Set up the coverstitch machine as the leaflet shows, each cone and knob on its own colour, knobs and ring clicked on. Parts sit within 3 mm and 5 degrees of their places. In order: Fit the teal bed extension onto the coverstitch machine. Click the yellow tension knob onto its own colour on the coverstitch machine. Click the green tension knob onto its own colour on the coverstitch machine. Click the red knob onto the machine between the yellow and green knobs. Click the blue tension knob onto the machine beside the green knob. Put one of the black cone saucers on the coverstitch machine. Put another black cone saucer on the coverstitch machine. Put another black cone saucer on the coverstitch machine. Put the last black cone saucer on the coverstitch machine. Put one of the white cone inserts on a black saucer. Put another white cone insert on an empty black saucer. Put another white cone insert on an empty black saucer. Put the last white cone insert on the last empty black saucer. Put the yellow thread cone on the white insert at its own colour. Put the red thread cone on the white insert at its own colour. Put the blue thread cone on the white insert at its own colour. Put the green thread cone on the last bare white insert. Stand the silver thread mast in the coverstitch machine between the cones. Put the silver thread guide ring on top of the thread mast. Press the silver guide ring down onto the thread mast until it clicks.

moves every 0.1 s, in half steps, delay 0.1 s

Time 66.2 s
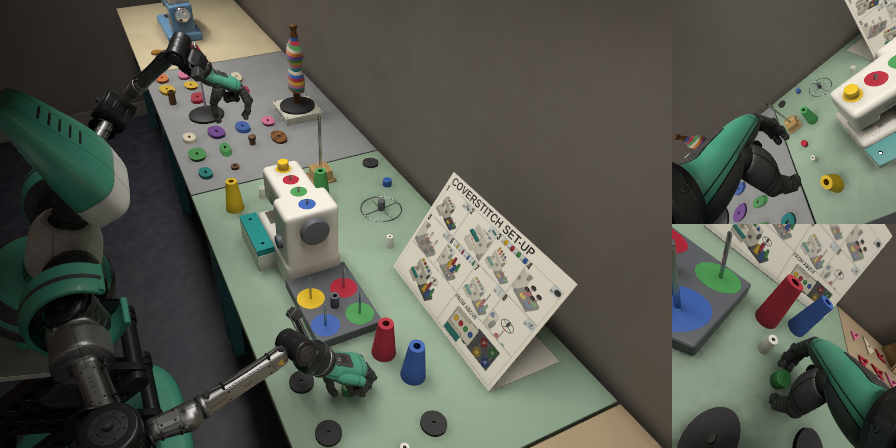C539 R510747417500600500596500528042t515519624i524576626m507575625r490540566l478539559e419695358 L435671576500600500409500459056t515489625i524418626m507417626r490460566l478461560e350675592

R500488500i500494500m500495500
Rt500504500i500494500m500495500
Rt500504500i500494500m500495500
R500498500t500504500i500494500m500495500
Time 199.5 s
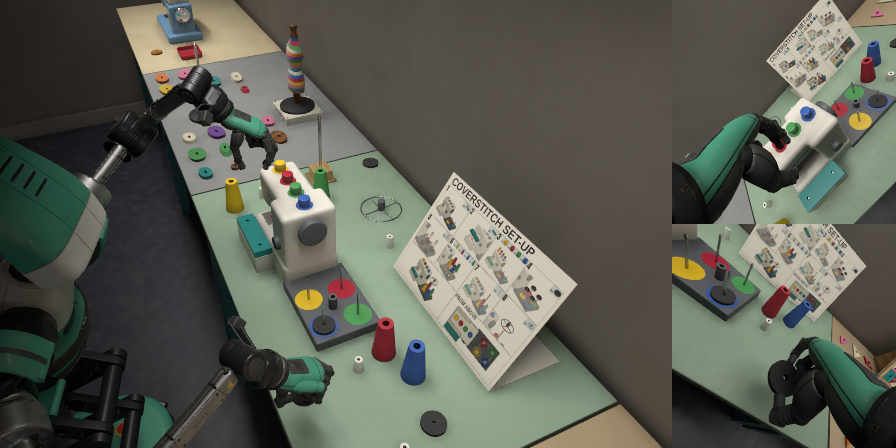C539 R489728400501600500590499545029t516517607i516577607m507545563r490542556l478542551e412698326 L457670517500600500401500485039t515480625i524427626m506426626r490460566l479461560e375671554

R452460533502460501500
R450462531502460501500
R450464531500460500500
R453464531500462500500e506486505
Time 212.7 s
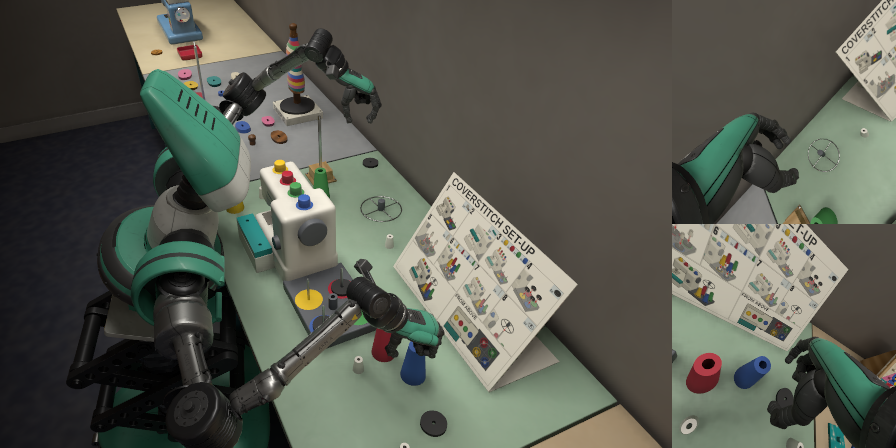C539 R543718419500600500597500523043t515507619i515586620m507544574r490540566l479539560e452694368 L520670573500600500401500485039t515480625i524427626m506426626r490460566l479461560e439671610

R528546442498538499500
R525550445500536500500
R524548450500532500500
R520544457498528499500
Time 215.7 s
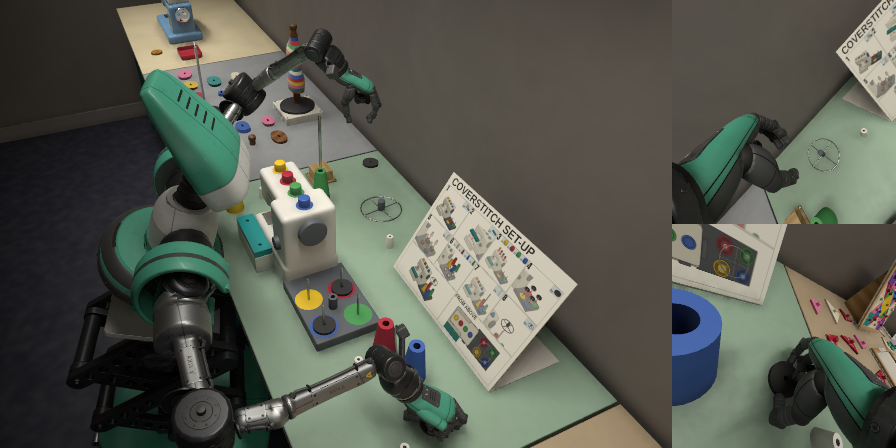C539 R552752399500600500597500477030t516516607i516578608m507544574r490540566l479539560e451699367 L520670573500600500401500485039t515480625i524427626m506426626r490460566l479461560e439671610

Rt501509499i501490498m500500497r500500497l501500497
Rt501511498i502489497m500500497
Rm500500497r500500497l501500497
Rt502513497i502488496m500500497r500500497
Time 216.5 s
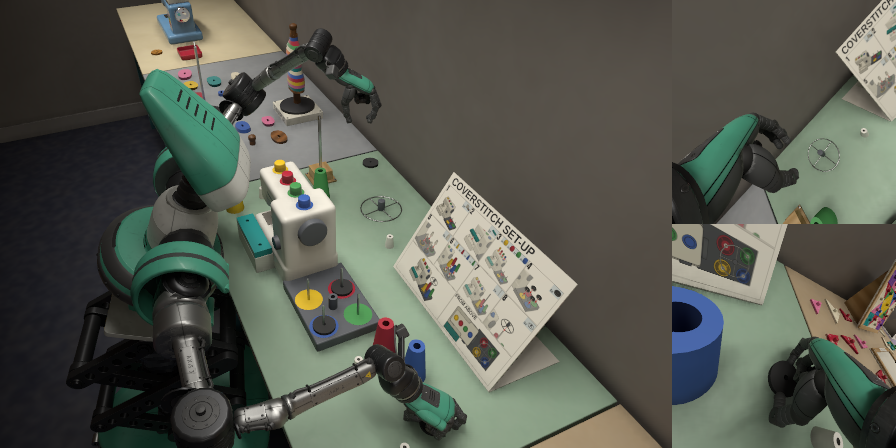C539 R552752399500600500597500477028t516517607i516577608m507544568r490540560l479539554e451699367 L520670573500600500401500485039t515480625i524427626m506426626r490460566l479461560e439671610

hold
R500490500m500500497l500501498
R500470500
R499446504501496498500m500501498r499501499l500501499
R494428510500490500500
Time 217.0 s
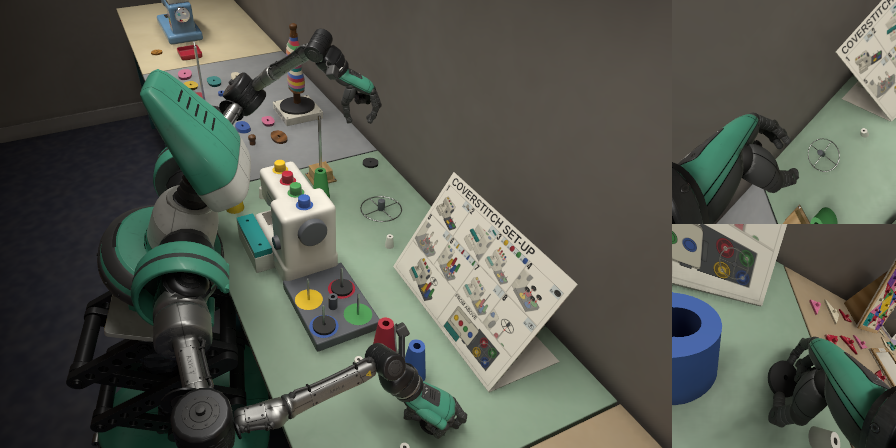C539 R552750399500600500597500477028t516517607i516577608m507544564r490541557l479540552e451698367 L520670573500600500401500485039t515480625i524427626m506426626r490460566l479461560e439671610

R488422521500480500500
R484424531500470500500t500513496r500502499l500501499
R479434537500464500500
R478442542500462500500
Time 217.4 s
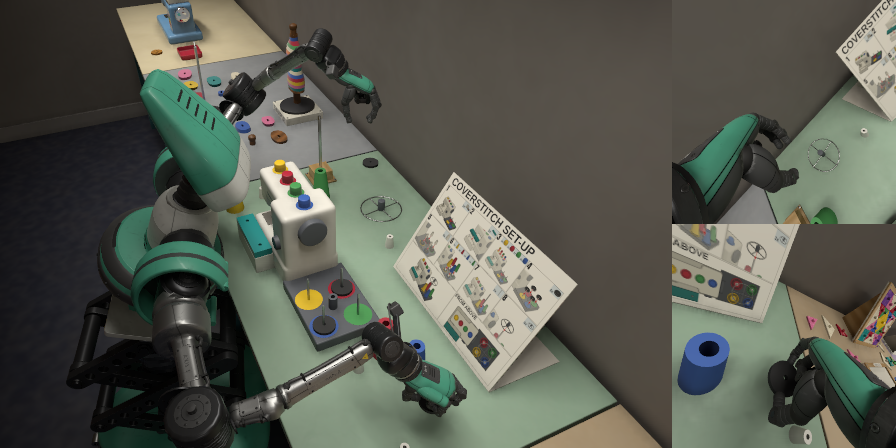C539 R550735403500600500599500490028t517517607i516577608m507545563r490542557l478541551e450696367 L520670573500600500401500485039t515480625i524427626m506426626r490460566l479461560e439671610

R478452542500462500500
R478458542500462500500
R477464543500460500500
R477468543500460500500
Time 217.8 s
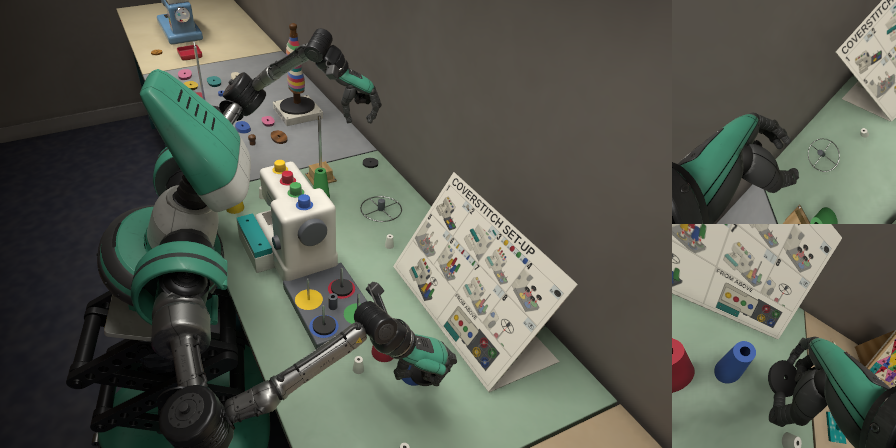C539 R547726410500600500599500513028t516518607i516577608m507545563r490543556l478542551e449695367 L520670573500600500401500485039t515480625i524427626m506426626r490460566l479461560e439671610

R477474543502462501500
R478480544500462503500e510496501
R477486546499460502500e512494502
R477488546500460500500
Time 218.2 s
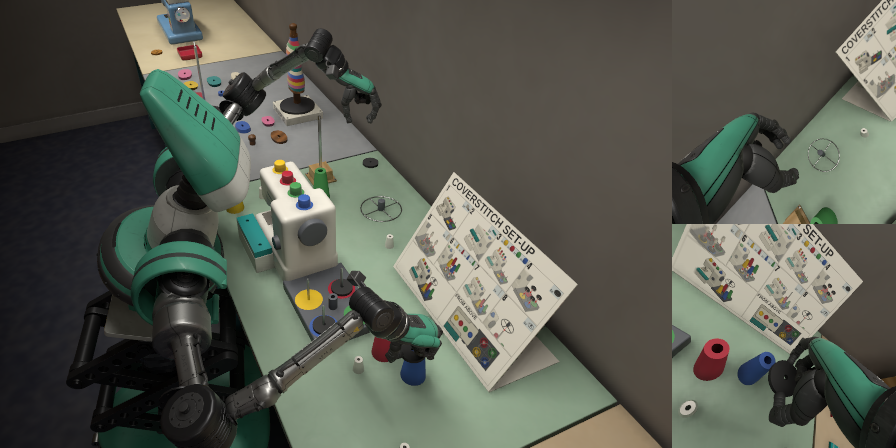C539 R542720419500600500592500540028t516518607i516577608m507545563r490543556l478542551e451695367 L520670573500600500401500485039t515480625i524427626m506426626r490460566l479461560e439671610

R474494546502462501500
R476496548502462501500
R476500548500462500500
R474500546500462500500
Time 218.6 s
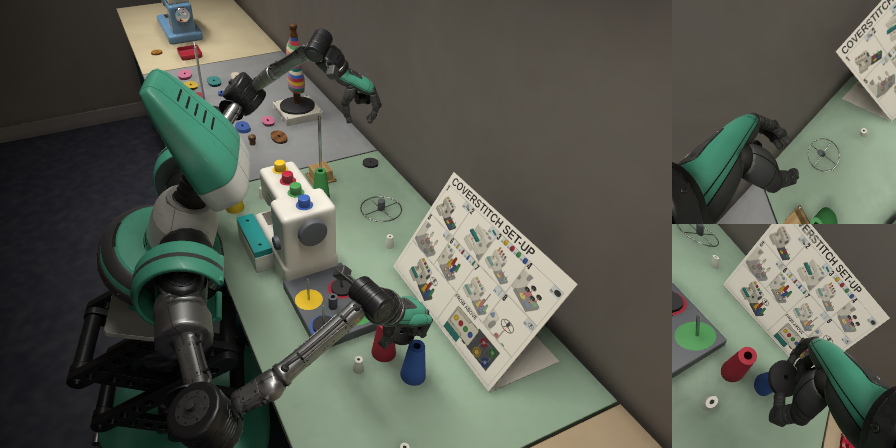C539 R537718429500600500575500566028t516518607i516577608m507545563r490543556l478542551e453694368 L520670573500600500401500485039t515480625i524427626m506426626r490460566l479461560e439671610

R473502548500462500500
R474502549500460500500
R474504549500460500500
R476506548502462501500
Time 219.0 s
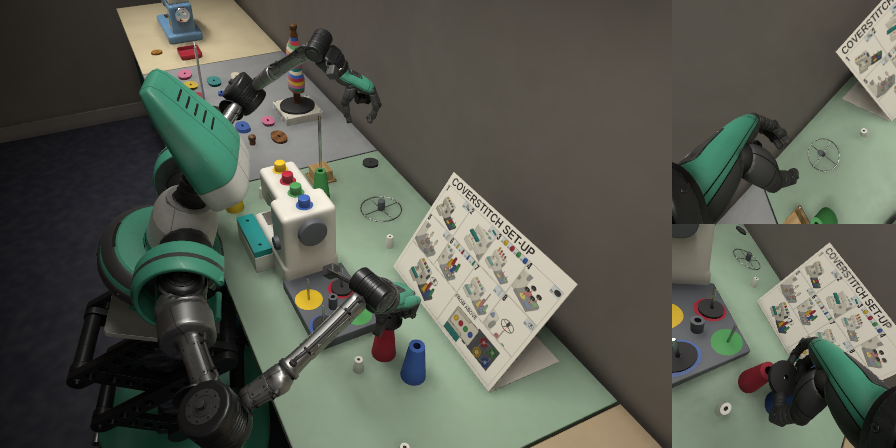C539 R531718439500600499555500584028t516518607i516577608m507545563r490543556l478542551e457695370 L520670573500600500401500485039t515480625i524427626m506426626r490460566l479461560e439671610

R474508546502462501500
R473508548500462500500e527502515
R473508548500462500500e530500517
R473508548500462500500
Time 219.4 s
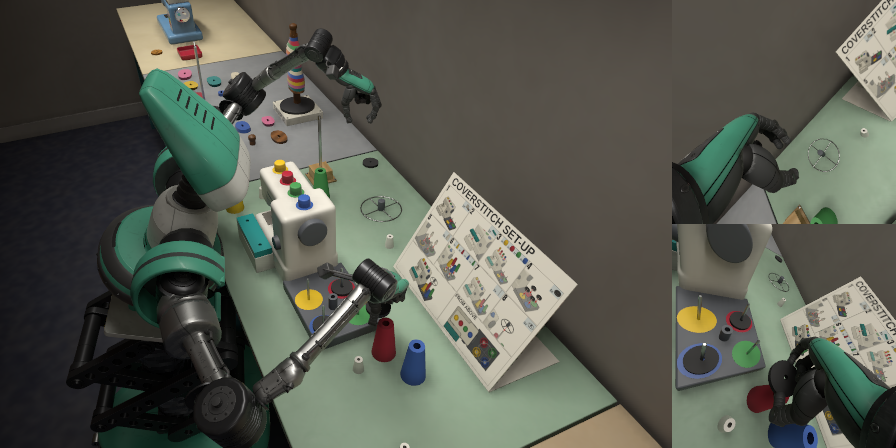C539 R526720449500600500530500595028t516518607i516577608m507545563r490543556l478542551e462696372 L520670573500600500401500485039t515480625i524427626m506426626r490460566l479461560e438671610

R474510546499462502500
R477508546500462500500
R478508542502466501500
R479508534502472501500
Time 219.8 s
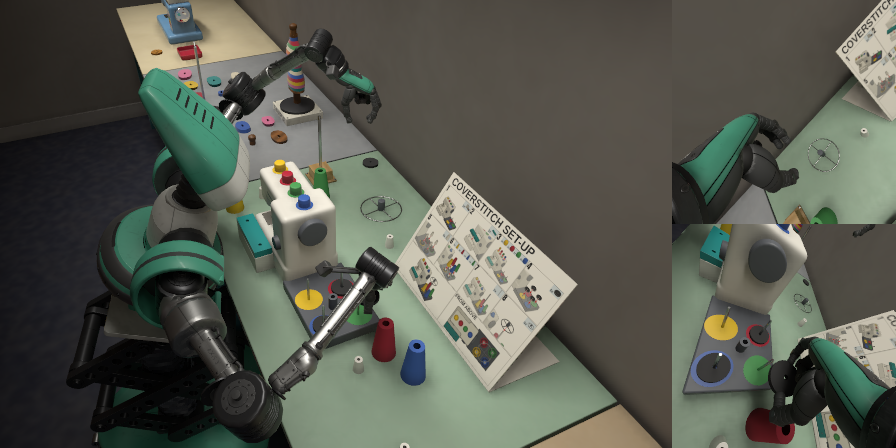C539 R521721458500600500503500600028t516518607i516577608m507545563r490543556l478542551e469698376 L520670573500600500401500485039t515480625i524427626m506426626r490460566l479461560e438671610

R482506527500478500500
R488504521500482500500
R493502515500488500500
hold
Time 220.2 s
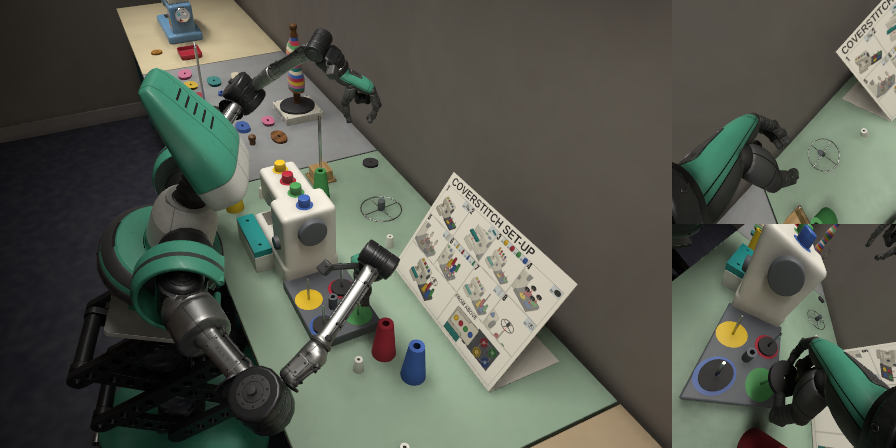C539 R518723464500600500486500599028t516518607i516577608m507545563r490543556l478542551e473699380 L520670573500600500401500485039t515480625i524427626m506426626r490460566l479461560e438671610

R499500502
hold
hold
R500504500
R500510500
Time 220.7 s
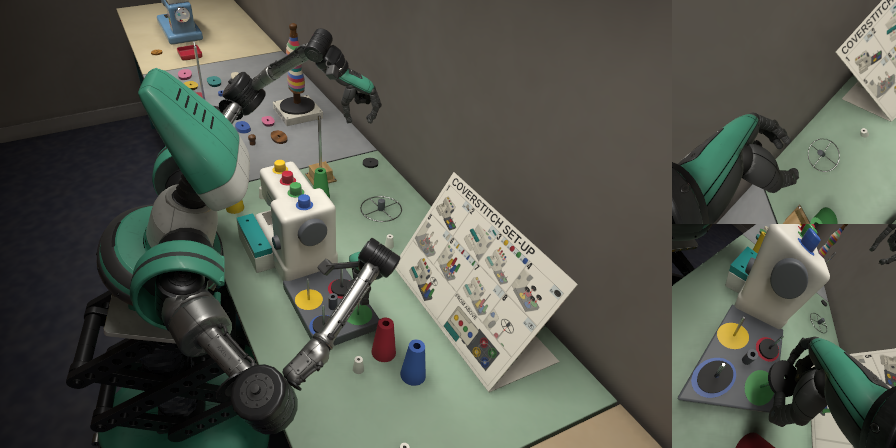C539 R517723465500600500484500599028t516518607i516577608m507545563r490543556l478542551e474700381 L520670573500600500401500485039t515480625i524427626m506426626r490460566l479461560e438671610

R498514499
R498512499
R500512500
R500512500
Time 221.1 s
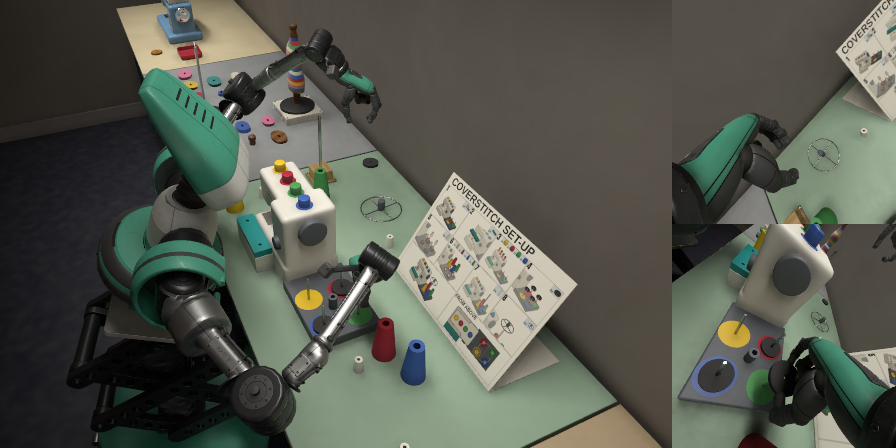C539 R517725465500600500484500599028t516518607i516577608m507545563r490543556l478542551e474700380 L520670573500600500401500485039t515480625i524427626m506426626r490460566l479461560e438671610

R500514500
R499512502
hold
hold
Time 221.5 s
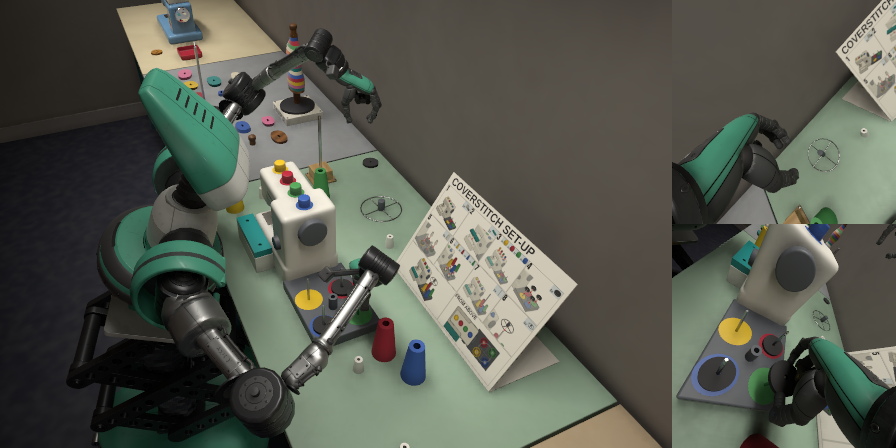C539 R517728465500600500484500599028t516518607i516577608m507545563r490543556l478542551e473701380 L520670573500600500401500485039t515480625i524427626m506426626r490460566l479461560e438671610

hold
R500514500
R500530500e495500496
R498546499
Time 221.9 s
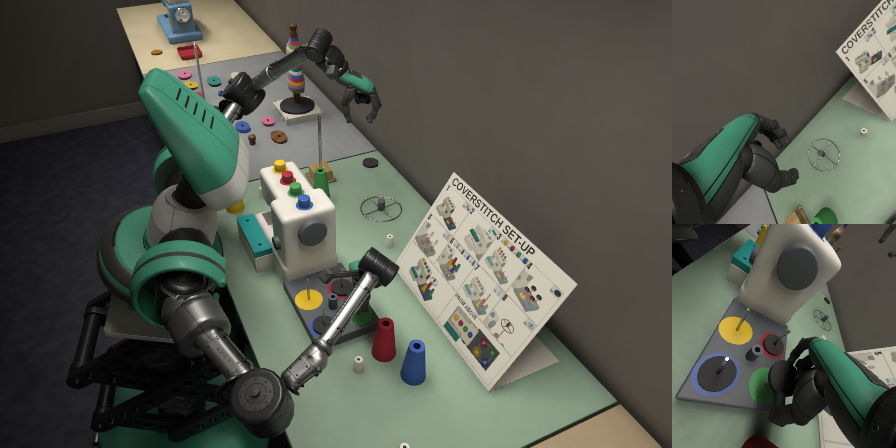C539 R517729466500600500484500599028t516518607i516577608m507545563r490543556l478542551e473701380 L520670573500600500401500485039t515480625i524427626m506426626r490460566l479461560e438671610

R500550497
R500550500
R500542500
R500530500
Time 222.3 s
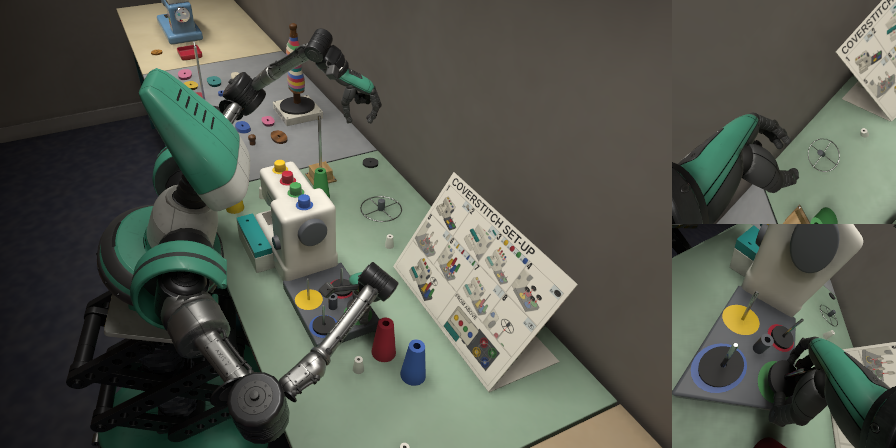C539 R517740465500600500484500599028t516518607i516577608m507545563r490543556l478542551e472703379 L520670573500600500401500485039t515480625i524427626m506426626r490460566l479461560e438671610

R498520499
R499510502
hold
R500500500
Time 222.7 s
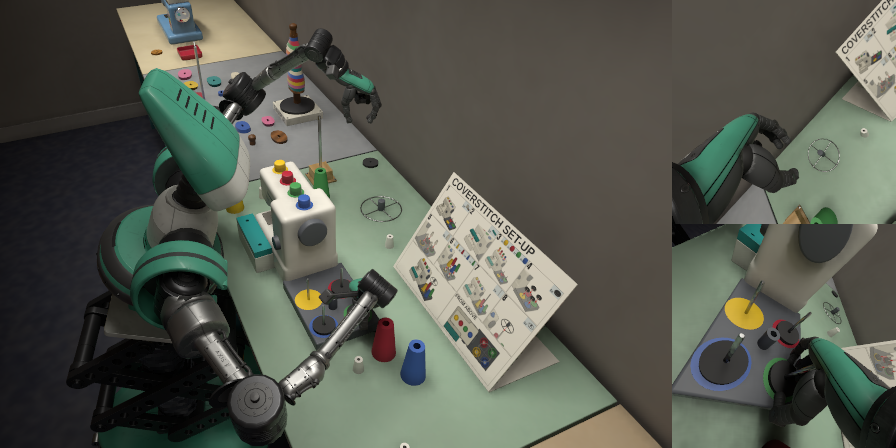C539 R517744465500600500484500599028t516518607i516577608m507545563r490543556l478542551e471704379 L520670573500600500401500485039t515480625i524427626m506426626r490460566l479461560e438671610

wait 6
R500498500t500506499i501493499
R500496500t500501500i500499500
R500492500t500499500i500501500
R500490500t500499500i500502501
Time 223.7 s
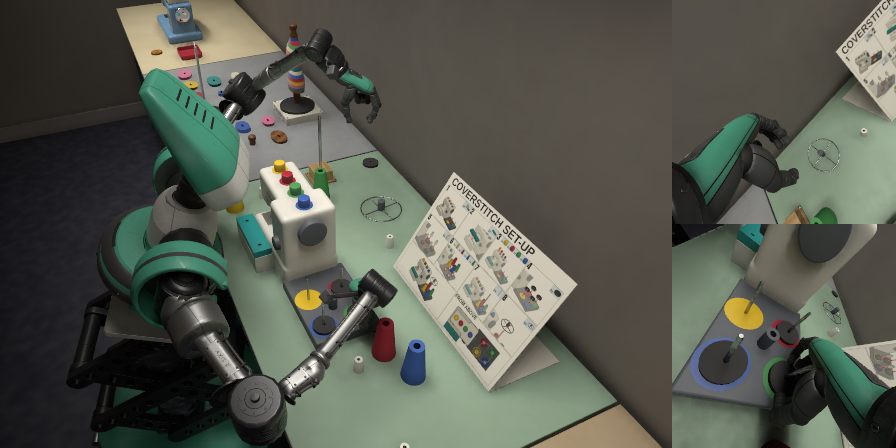C539 R517744465500600500484500599029t516517607i516578608m507545563r490543556l478542551e471704379 L520670573500600500401500485039t515480625i524427626m506426626r490460566l479461560e438671610

R500490500t499498501i499502502
R500490500t499497503i499502504
R500490500t499491510i499507512m500499504r500499504l500499503
R498490499t500492510i500506509m500499506
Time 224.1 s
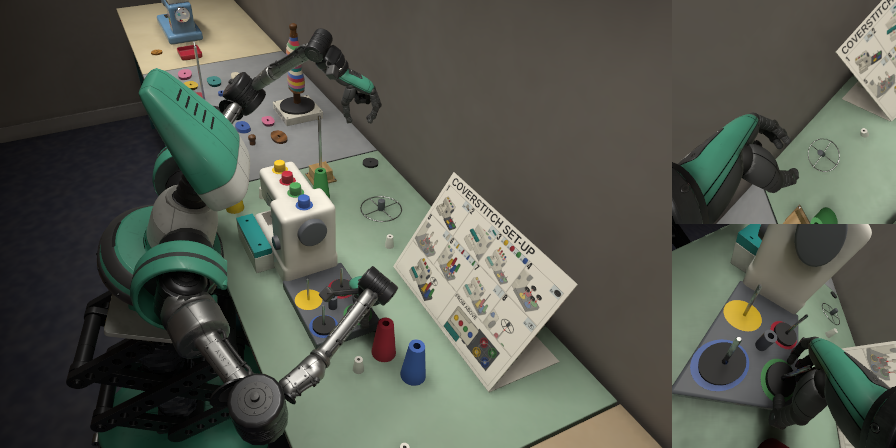C539 R517742465500600500484500599034t515514610i515581611m507545563r490543556l478542551e471704379 L520670573500600500401500485039t515480625i524427626m506426626r490460566l479461560e438671610

R498492499t500494507m500500507r500498507l501498506
Rm500500506l500499503
Rm500500505r500500503l501498503
Rm500499504r500500502l501499503
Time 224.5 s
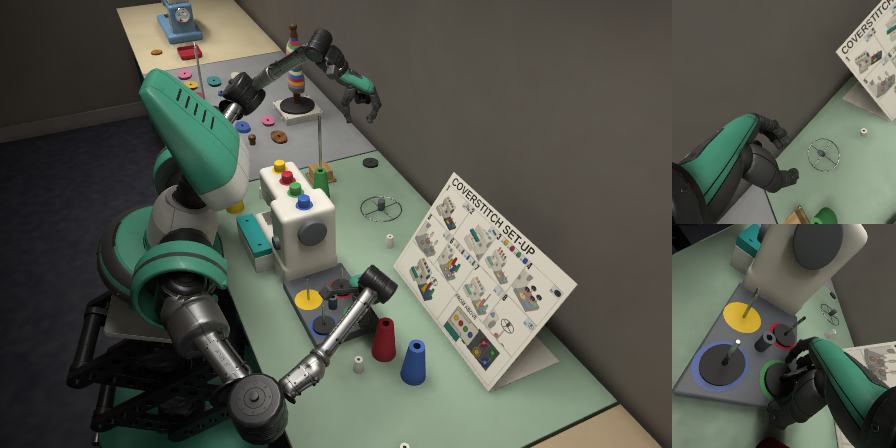C539 R517741465500600500484500599043t515507619i515587619m507544571r490541563l478540556e471704379 L520670573500600500401500485039t515480625i524427626m506426626r490460566l479461560e438671610

Ri500499500r500500502
Li500498500m500501499
Rr500499501l500500501 Lt500507501i499490502m499510495
Rr500499501l500500501 Lt500519501i496479501m499522479
Lt500527499i495473499m500528461
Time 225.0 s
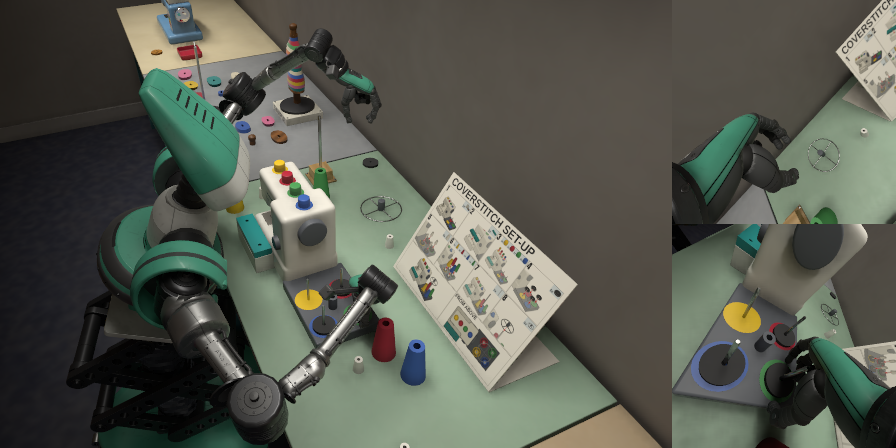C539 R517741465500600500484500599043t515507619i515586619m507543574r490541565l479539559e471704379 L520670573500600500401500485040t515481625i524424626m506429624r490460566l479461560e438671610

Lt500525497i494478496m501519456
Li495488497m501508471
Lm501502490
Lm500500496
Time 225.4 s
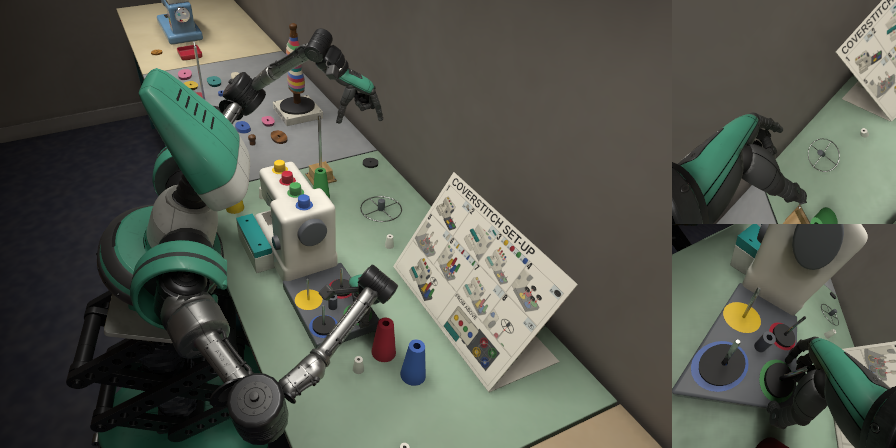C539 R517741465500600500484500599043t515507619i515586619m507543574r490540566l479539560e471704379 L520670573500600500401500485069t515510624i517396624m506456578r490460566l479461560e438671610

hold
R500488500 L501508508t500490501i499505501
R500466500 L505522522500502500500t500485501i499510501
R501442498500504500500 L506538539500504500500t500485498i499511501
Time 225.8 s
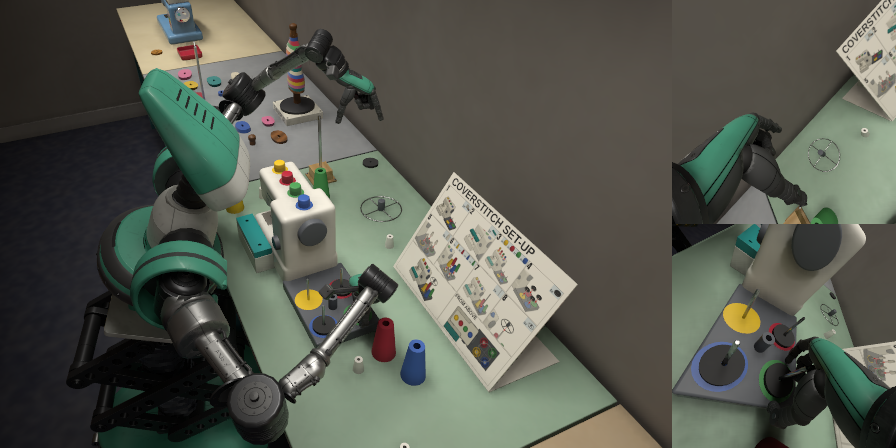C539 R517739465500600500484500599043t515507619i515586619m507543574r490540566l479539560e471704379 L520671574500600500401500485065t515507624i515398625m506456574r490460566l479461560e438671610

R504426495500510500500 L507550550500506500500t500489494i500513496
R509420492500520500500e501472498 L509560560500508500500t500495495i500507498
R514418486500530500500 L513568568500508500500i500506495
R518424481500538500500 L514574577500508500500t500497500i500505498m500500499r500500499l500500499
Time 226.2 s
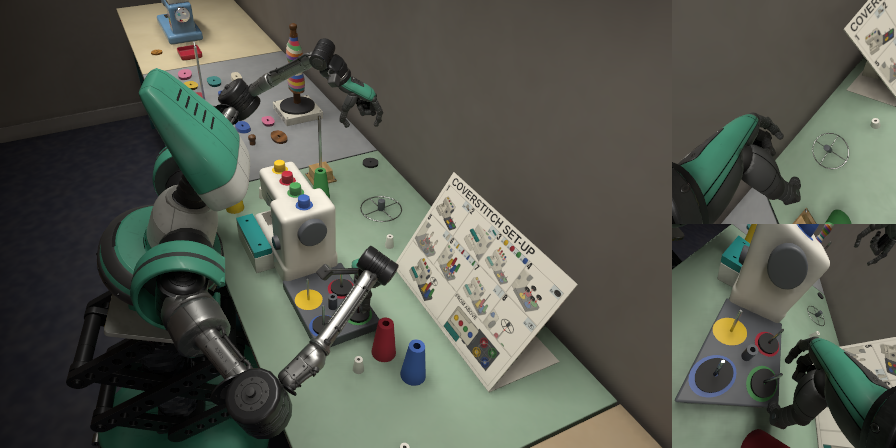C539 R519725464500600500493500600043t515507619i515586619m507543574r490540566l479539560e472700379 L523682584500600500401500490043t515493619i515412623m506456574r490460566l479461560e434677614

R518432481500540500500 L512578578500508500500t501500500i500501497m500500501r500501500l500501500
R518438481500540500500 L512578578500508500500t500500499m500500501
R518442481500540500500 L514578577500508500500t498501499i500498499m500500501
R520446480500540500500 L515578578501508498500t499501499
